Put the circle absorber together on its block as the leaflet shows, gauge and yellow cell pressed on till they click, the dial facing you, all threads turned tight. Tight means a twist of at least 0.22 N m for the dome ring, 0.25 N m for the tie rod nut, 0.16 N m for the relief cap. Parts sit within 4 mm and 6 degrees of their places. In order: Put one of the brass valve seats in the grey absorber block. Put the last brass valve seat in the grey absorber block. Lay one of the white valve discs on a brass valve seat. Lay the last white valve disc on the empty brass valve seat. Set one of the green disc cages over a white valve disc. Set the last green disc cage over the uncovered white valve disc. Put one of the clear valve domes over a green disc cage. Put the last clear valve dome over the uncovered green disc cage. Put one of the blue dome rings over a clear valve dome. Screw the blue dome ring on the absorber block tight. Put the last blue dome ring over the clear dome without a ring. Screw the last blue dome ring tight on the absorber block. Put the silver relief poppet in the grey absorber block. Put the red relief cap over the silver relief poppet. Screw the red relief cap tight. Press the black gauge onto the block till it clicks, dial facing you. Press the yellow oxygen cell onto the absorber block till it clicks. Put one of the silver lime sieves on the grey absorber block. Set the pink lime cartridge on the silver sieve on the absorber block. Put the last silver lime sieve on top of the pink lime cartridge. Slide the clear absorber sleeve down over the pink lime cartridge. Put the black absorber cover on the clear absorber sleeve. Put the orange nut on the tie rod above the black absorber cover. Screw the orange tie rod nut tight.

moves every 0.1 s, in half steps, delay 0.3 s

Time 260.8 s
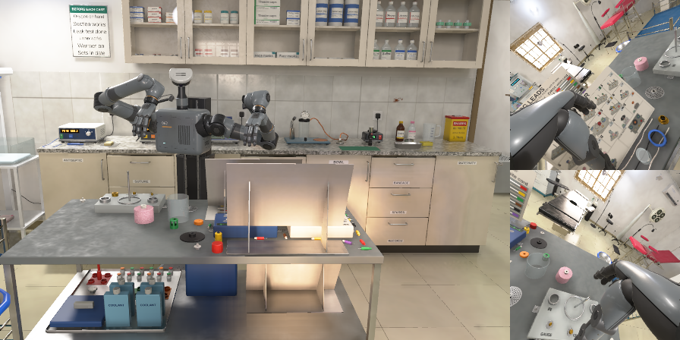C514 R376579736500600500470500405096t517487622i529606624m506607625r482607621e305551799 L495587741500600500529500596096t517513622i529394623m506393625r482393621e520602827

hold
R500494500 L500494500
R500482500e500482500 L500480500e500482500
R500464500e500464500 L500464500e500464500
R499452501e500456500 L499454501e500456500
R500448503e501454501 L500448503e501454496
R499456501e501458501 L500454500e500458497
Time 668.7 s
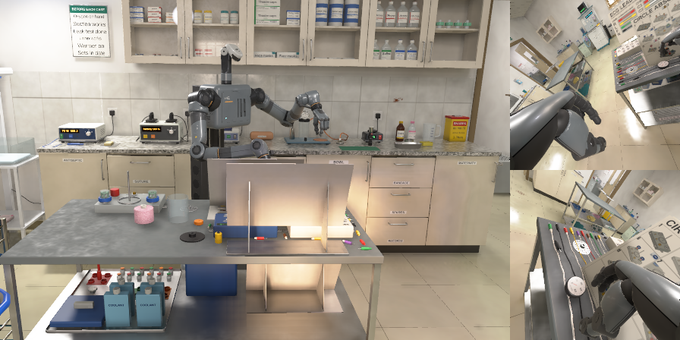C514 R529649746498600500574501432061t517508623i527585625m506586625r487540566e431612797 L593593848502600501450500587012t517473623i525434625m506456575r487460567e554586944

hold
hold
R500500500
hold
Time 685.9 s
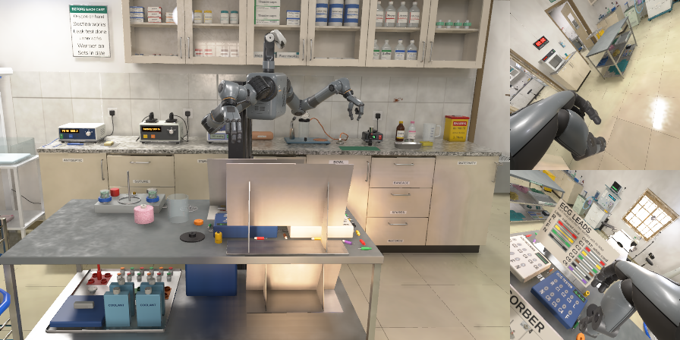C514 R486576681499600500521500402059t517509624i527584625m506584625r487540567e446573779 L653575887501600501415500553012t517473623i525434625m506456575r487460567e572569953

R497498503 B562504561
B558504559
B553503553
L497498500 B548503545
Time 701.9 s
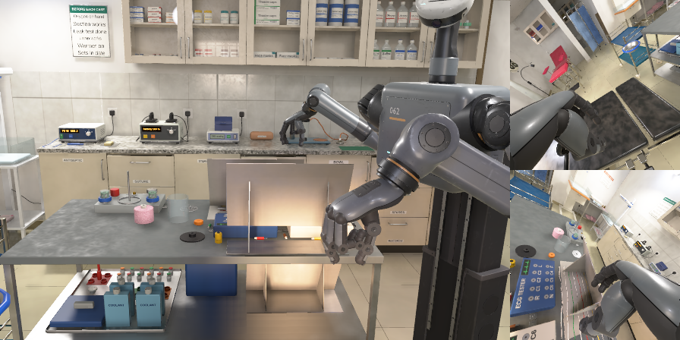C514 R529576664501600501421500561059t517509624i527584625m506584625r487540567e618573614 L535576399500600499599500515012t517473623i525434625m506456575r487460567e640569401

hold
hold
hold
hold
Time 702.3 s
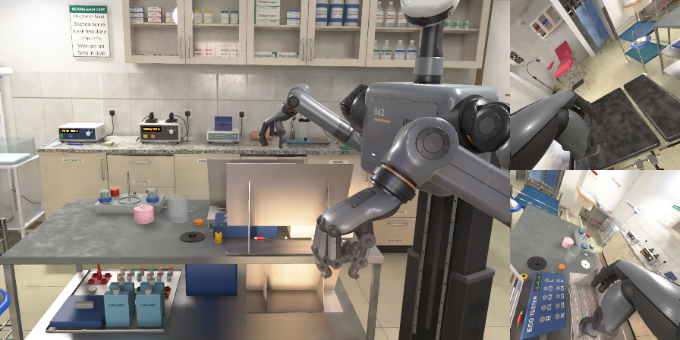C514 R517576657501600501419500558059t517509624i527584625m506584625r487540567e607573610 L531576392500600499598500518012t517473623i525434625m506456575r487460567e636569398

hold
hold
hold
hold
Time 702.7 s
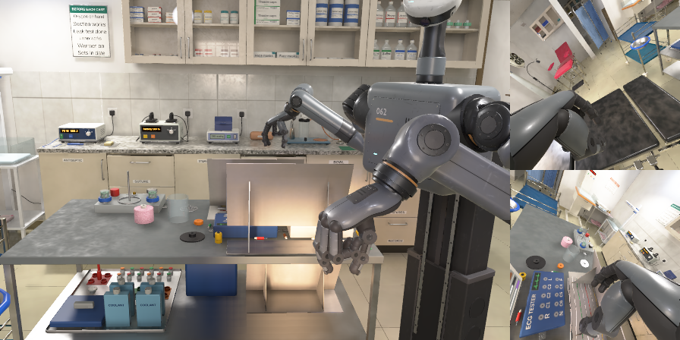C514 R519576659501600501419500559059t517509624i527584625m506584625r487540567e608573610 L532575393500600498598500518012t517473623i525434625m506456575r487460567e636569398

hold
hold
Re493508498
Re465536487
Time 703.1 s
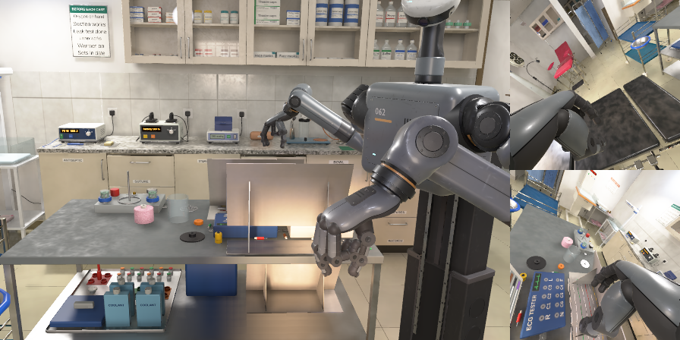C514 R518576658501600501419500559059t517509624i527584625m506584625r487540567e608573610 L532575393500600498598500518012t517473623i525434625m506456575r487460567e636569398

Re434562475
Re417566469
Re410558468
R497502500 B500500501
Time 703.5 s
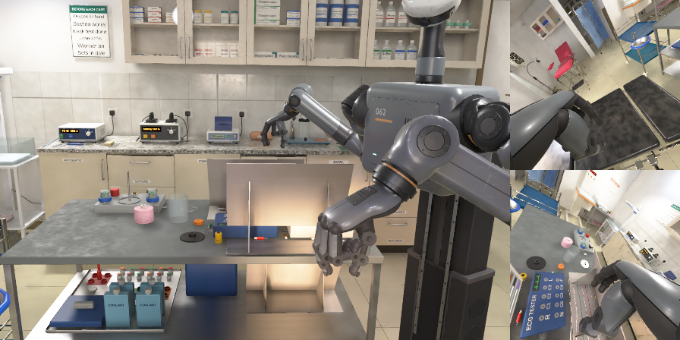C514 R518576658500600501419500559059t517509624i527584625m506584625r487540567e600580607 L532575393500600498598500518012t517473623i525434625m506456575r487460567e636569398

R496500501
hold
hold
hold
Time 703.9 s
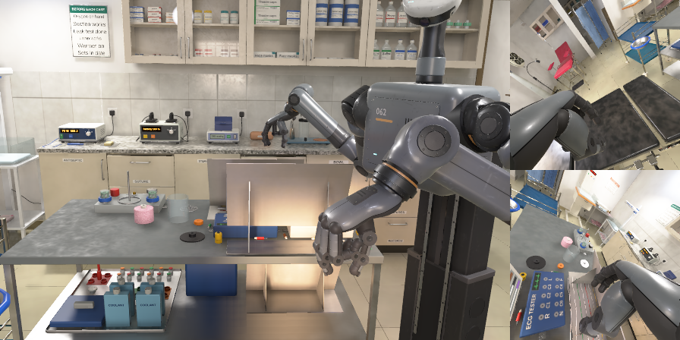C514 R519575659501600501419500559059t517509624i527584625m506584625r487540567e599581606 L532575393500600498598500518012t517473623i525434625m506456575r487460567e636569398

R504470493
R512440486
R520418480e507462533
R526406478e522442543
R529400478e532428544
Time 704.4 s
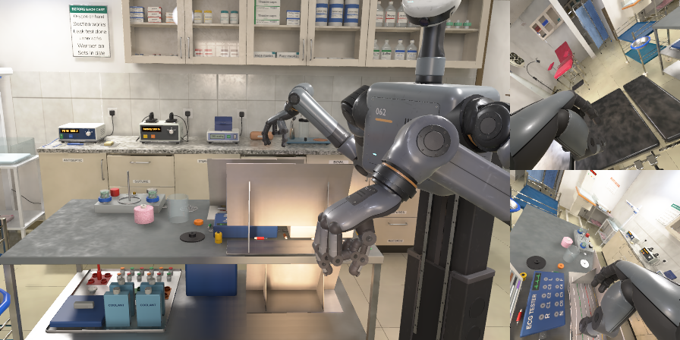C514 R520571658500600501419500559059t517509624i527584625m506584625r487540567e598580609 L532575393500600498598500518012t517473623i525434625m506456575r487460567e636569398

R527400476500500500500e516434540
R526400475e511432537
R524404476e512430533
R526408475e502436528
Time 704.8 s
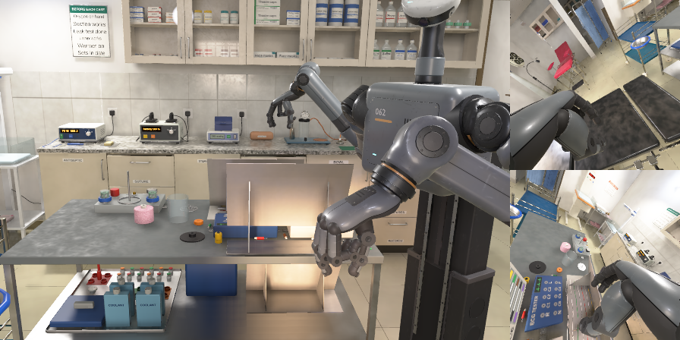C514 R525550653500600501419500559059t517509624i527584625m506584625r487540567e603566618 L532575393500600498598500518012t517473623i525434625m506456575r487460567e636569398

R527420476e487452524
R520460483
R507504493
R493548507
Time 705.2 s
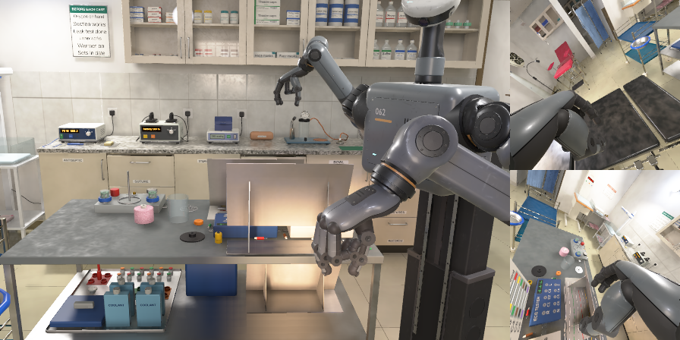C514 R531529647500600501419500559059t517509624i527584625m506584625r487540567e603553624 L531575393500600498598500518012t517473623i525434625m506456575r487460567e636569398

R481582518
R474598522
R473598524
R471596525
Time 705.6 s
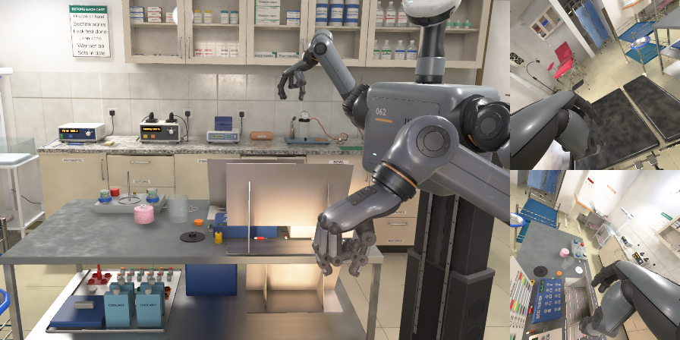C514 R532533647500600501419500559059t517509624i527584625m506584625r487540567e605559621 L532575393500600498598500518012t517473623i525434625m506456575r487460567e636569398

R470596526e499546467
R469596528e495544472
R469592528
R474574525
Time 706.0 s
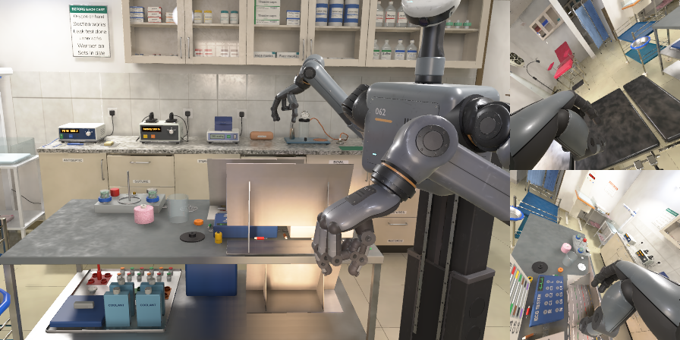C514 R526555652501600500419500559059t517509624i527584625m506584625r487540567e607569613 L532575393500600498598500518012t517473623i525434625m506456575r487460567e636569398

R481550518
R491528508
R499508501
hold
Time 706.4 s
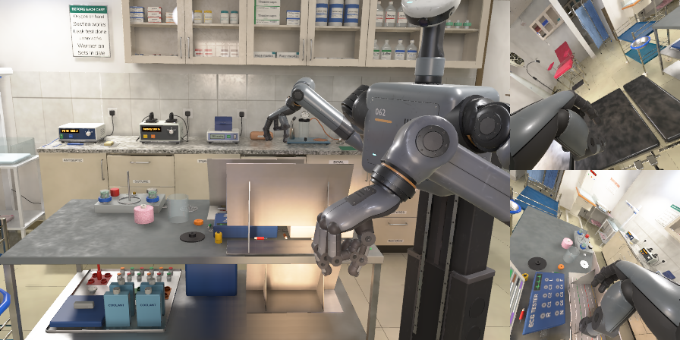C514 R519573658501600500419500559059t517509624i527584625m506584625r487540567e606574610 L531575393500600498598500518012t517473623i525434625m506456575r487460567e636569398

hold
hold
hold
R500496500e500494500 L500496500e500494500
